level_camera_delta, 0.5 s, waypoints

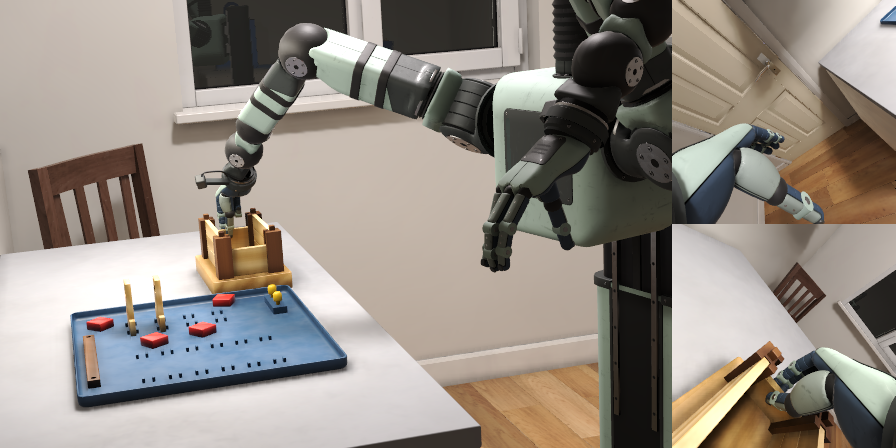R -242 477 2123, -5 100 3, -33 -5 94, 4, tips 13 29 105, 18 47 106, 5 46 105, -8 34 55. L 178 288 1104, 0 100 0, 86 0 50, 81, tips 13 10 103, 18 -89 104, 3 -89 105, -11 -90 102. Base. Camera 554, -1 22 98, 100 7 0

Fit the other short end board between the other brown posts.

R500503500500500500519t497489499i500507500m500509499r500500500 L499500501500500500500 B500500500
